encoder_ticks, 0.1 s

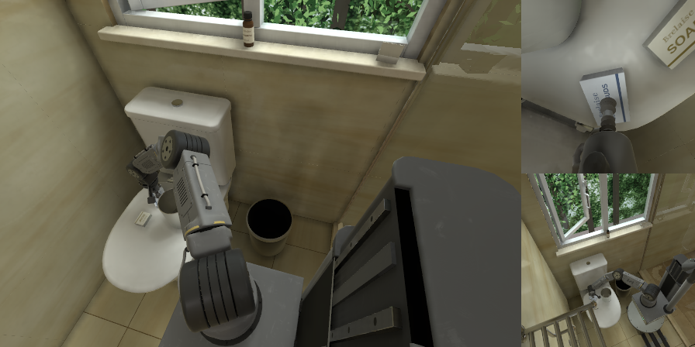R joints -121 -80 -141 70 -55 49 34, 522 -336 19, 0 0 -100, 66 76 0, 0. Torso joints 273. Camera -40 79 862, 16 -60 -78, -97 -26 0
667,1138,441,2839,1423,2602,2429,0,273

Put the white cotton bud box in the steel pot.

665,1134,440,2836,1422,2601,2430,0,273
